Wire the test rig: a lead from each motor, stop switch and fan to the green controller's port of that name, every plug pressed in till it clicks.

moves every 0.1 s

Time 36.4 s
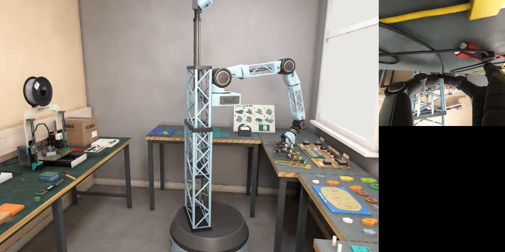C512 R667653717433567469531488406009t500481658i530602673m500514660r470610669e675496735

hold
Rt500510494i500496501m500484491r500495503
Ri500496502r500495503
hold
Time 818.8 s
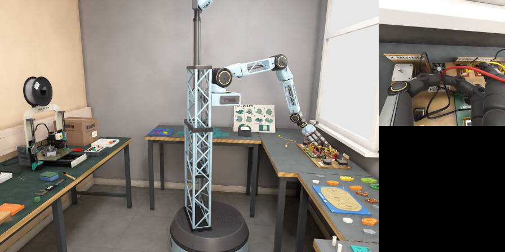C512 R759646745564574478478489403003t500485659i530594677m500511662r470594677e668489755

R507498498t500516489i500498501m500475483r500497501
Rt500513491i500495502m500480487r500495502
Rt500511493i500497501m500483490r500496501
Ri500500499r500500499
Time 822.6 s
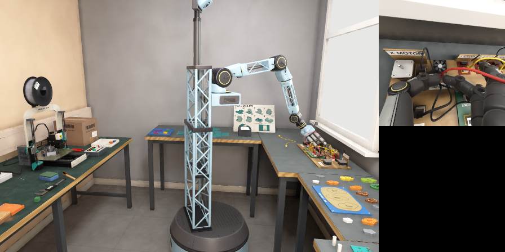C512 R757648746563574477478488403003t500485660i530595676m500511662r470597675e667490757

hold
R500500500501500499500
R500501500
hold
hold
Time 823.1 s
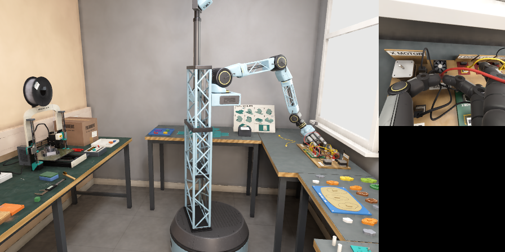C512 R757647746563574477479488403003t500485660i530595676m500511662r470596675e667489757

R501501500503500499500
R501500499
hold
hold
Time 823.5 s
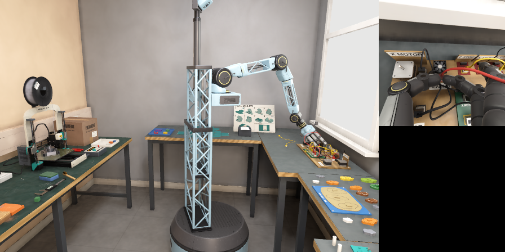C512 R757647746564574478479490403003t500485660i530595676m500511662r470596676e668489755

R501501500
hold
hold
R501501500501500499500
hold
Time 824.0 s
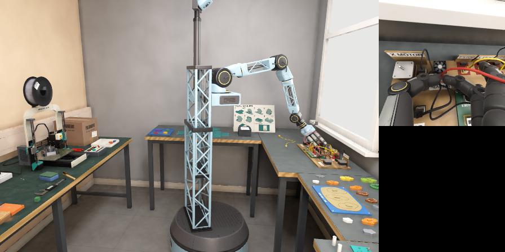C512 R757647746564574478478490403003t500485660i530595676m500511662r470596676e668489754

hold
R502501498
R503501495
R504502493
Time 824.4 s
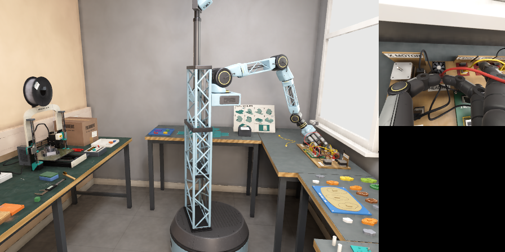C512 R758647745564574478478490403003t500485660i530595676m500511662r470595676e668489754

R503501493
R502500495t500519486i500499500m500470478
Rt500516489i500498501m500474483r500499500
R499500502i500499500m500476484
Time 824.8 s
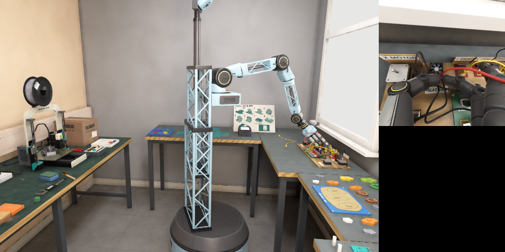C512 R759647743564574479478491403003t500485660i530593677m500511662r470593677e669489751

R497500506
R496500507t500514491m500478486
R497499507m500479487
R498499504m500478486
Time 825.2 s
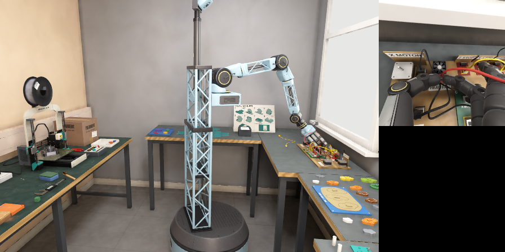C512 R758647746564574479479491403003t500485660i530593676m500511662r470594676e669489753

Rt500516490i500501500m500476484
Rt500518488m500473481
Rt500519487m500471479r500501500
Rt500521485m500469476
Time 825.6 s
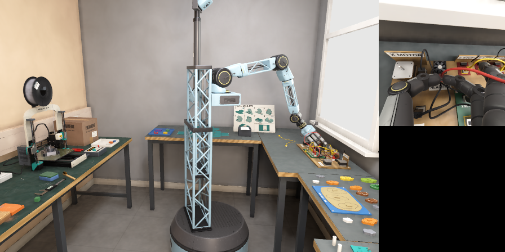C512 R758647746564574479479491403003t500485660i530594676m500511662r470595676e668489753

R500500500502500502500
R500499500504499505500r500499500
R500499499
hold
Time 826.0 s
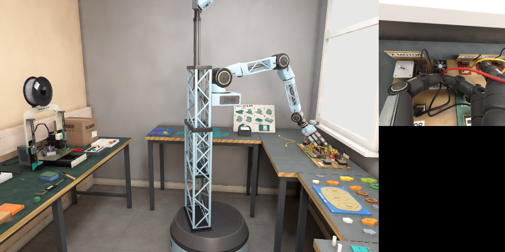C512 R757647746561577482480493402003t500485660i530594676m500511662r470594676e669487750

Rt500520486m500470478r500499501
hold
Rt500521485m500468476r500499501
hold
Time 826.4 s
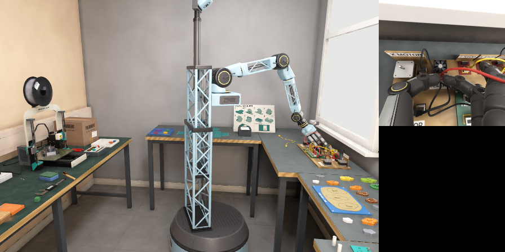C512 R757647746561577482480493402003t500485660i530594676m500511662r470595676e669487750

hold
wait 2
R500501500
R500502500
R500503500
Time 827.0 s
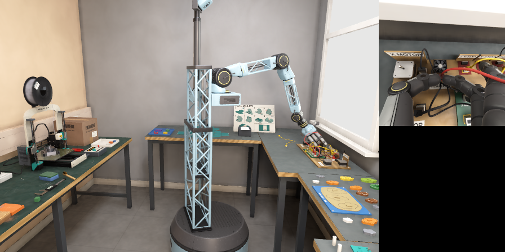C512 R757647746561577482480493402003t500485660i530594676m500511662r470595676e669487751

R500504500
hold
hold
hold
hold
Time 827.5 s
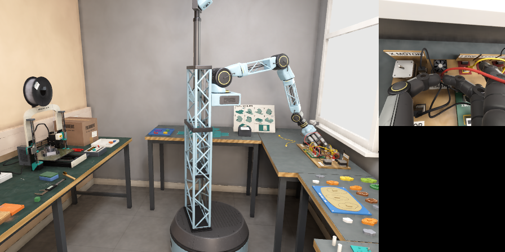C512 R757647746561577482480493402003t500485660i530594676m500511662r470596676e669488751

R499502499
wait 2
R499503499
R499504499
hold
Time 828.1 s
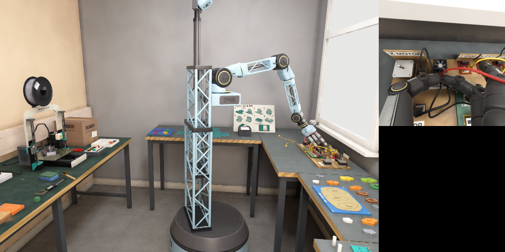C512 R757648746561577482480493402003t500485660i530594676m500511662r470596676e669488751

hold
R500504499
R500505499
hold
R499506499
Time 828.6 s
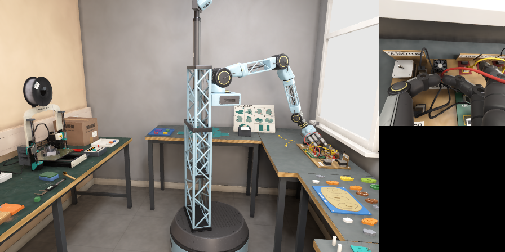C512 R757648746561577482480493402003t500485660i530594676m500511662r470596676e669488751

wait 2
R499506499
R499507499
hold
R499508499
hold
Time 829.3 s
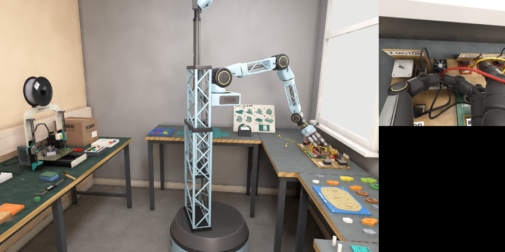C512 R757648746561577482480492402003t500485660i530594676m500511662r470597675e669488751

hold
R500504500t500520486m500470478
R500500500t500518487m500473480r500497501
Rt500514490i500508496m500479485r500505497
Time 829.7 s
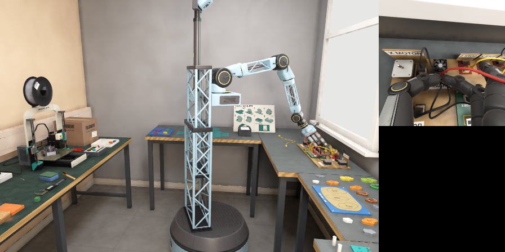C512 R757648746561577482480492402003t500485660i530594676m500511662r470596675e669488752

R500500500t500505495i500520489m500493493r500512494
Rt500498498i500519489m500503498r500525485
Ri500520487m500504498r500517489
Rt500497499i500514489m500504499r500518487
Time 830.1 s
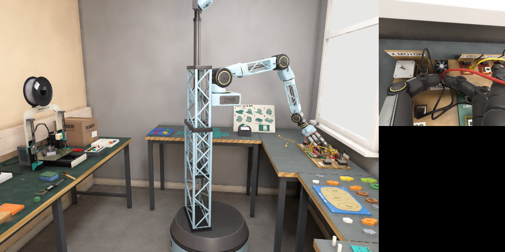C512 R758648747561577482481493402007t500484658i530618662m500514660r470611668e669488751

R498500498t500498500r500516486
Rt500499500m500501500r500517485
Rr500518484
R497497497500501499500m500499500r500517485
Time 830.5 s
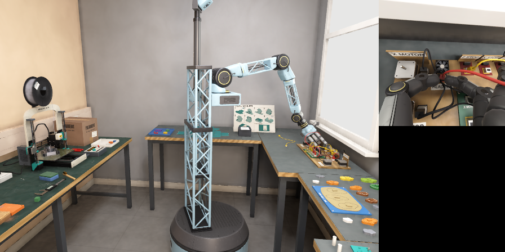C512 R758648747562577483481493402010t500483658i530624657m500516660r470616665e669488750

R497494496500501497500r500517484
R498493495501499494500r500516484
R500494494502497492500
R502496495504497494500r500516483
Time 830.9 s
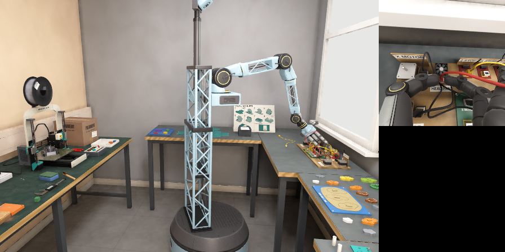C512 R759645746569572487485497401009t500483658i530624657m500515660r470626654e671487743

R504498497505497497500r500512488
Rr500507492
R500499499502499500500r500502498
Rr500499501
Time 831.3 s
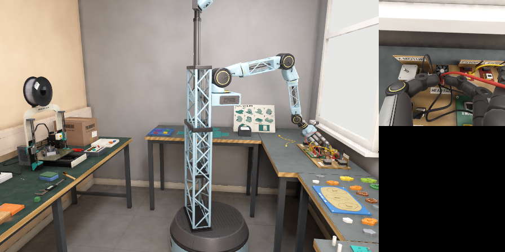C512 R759645746570571492487502401009t500483658i530624657m500515660r470634647e673487735

R500500499t500502500m500499500r500494506
Rt500505500m500496500r500492508
Rm500496500r500494506
Rt500505500m500495500
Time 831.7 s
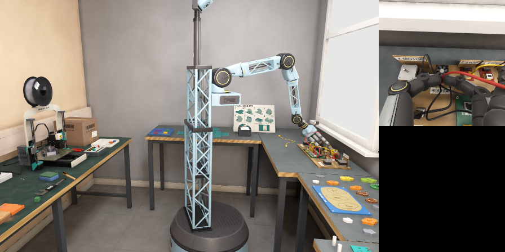C512 R759645746570571492487502401002t500486658i530624657m500511660r470626656e673487735

Rt500504500m500495500
Rt500504500m500495500
Rt500504500m500495500
Rt500500499m500499499
Rt500503498i500499501m500496498r500498502
Rt500505497i500494505m500492496r500493506
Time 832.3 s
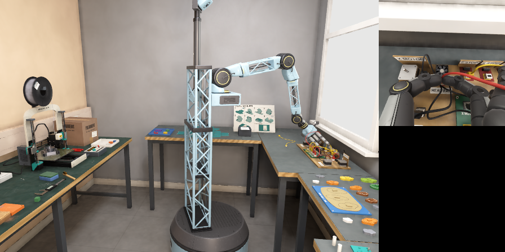C512 R759645746570571492487502401000t500488659i530624658m500509661r470624658e673487735

Rt500505497i500493506r500493506
R500502500i500492506r500492506
R500504500i500492506r500492506
R500505500i500492506r500492506
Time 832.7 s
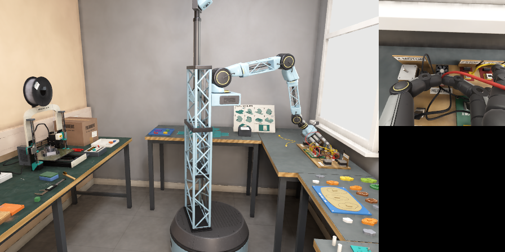C512 R760645746570571492487502401000t500489658i530614665m500508660r470614666e673487735

R500506500i500492505r500492505
R499508500i500492505r500492505
R499509500i500492505r500492505
R498509500i500492505m500494497r500492505
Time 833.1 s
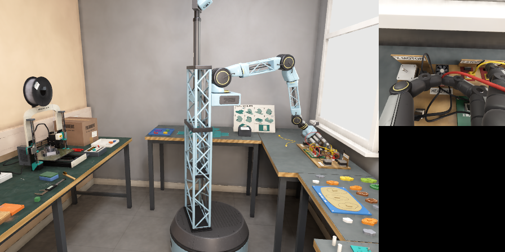C512 R760646746570571492487502401000t500489658i530604671m500508660r470604672e674488735

R498510500i500492504r500492504
R499510500i500493504r500495503
R499511500i500494503r500495502
R499512500r500495502
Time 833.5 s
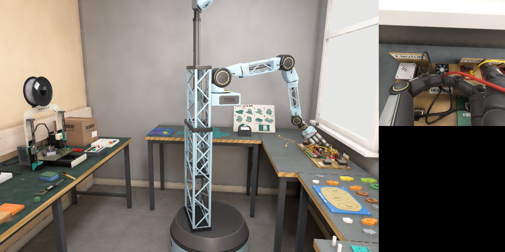C512 R759647746569571492487501401000t500489657i530596676m500508659r470600674e674489736

R499513500r500495502
Rr500495502
hold
hold
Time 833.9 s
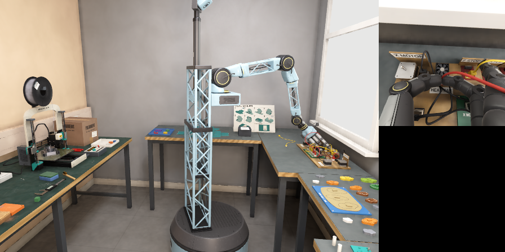C512 R759648746569572492488500401000t500489657i530595676m500508659r470599674e674490736

hold
R500505500t500504499i500502499m500495498r500499501
R499497501t500500499i500514492m500500499r500505497
R493487503t500496501i500522487m500505501r500513492
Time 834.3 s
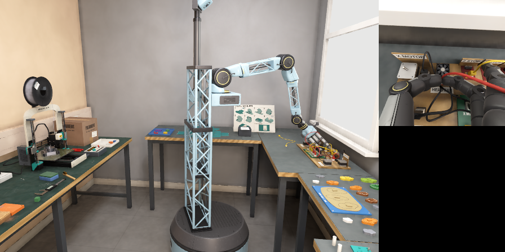C512 R759646747569572492488501401000t500488657i530603672m500509659r470601673e673488736

R483476506t500494501i500521486m500507501r500521487e493475504
R472464514i500516488m500506500r500520487
R462460522500500500500t500499500i500510492m500501500r500516488
R457461524500499502500t500497500m500503500r500514487
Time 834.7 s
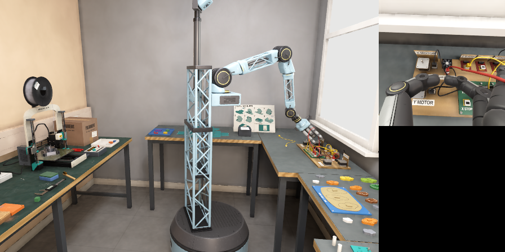C512 R746631754570572493488502401008t500484658i530624658m500515660r470624658e668474739

R457463521501496505500t500496500m500503500
R466473515504489510500r500502498
R476484509506482515500r500499501
R482491505506478517500
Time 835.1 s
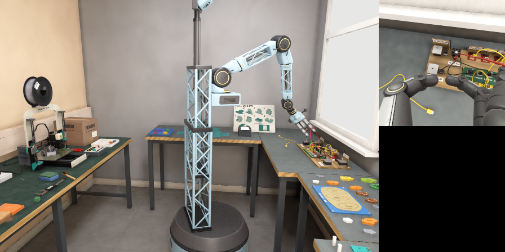C512 R732621760557581510506507400014t500480658i530625657m500518660r470626656e662457732

R483493506505476517500r500499501
R482495507505474516500
R480497508503471515500
R478500508500468515500
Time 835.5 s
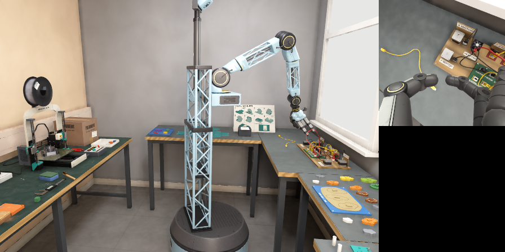C512 R722620764530591530541516410015t500480658i530625657m500518660r470625657e663453710

R476504511494467513500
R476508512489467511500e503505520
R480511512484473509500e502504542
R485512508482479507500e500505554
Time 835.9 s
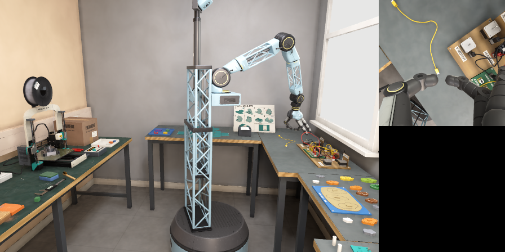C512 R712623768505598521573510433015t500480658i530625657m500518660r470625657e663455715

R488512508481482505500e498507557
R489514508478485504500e497511559
R490514507476486504500e496517560
R491516506474486504500e496524560
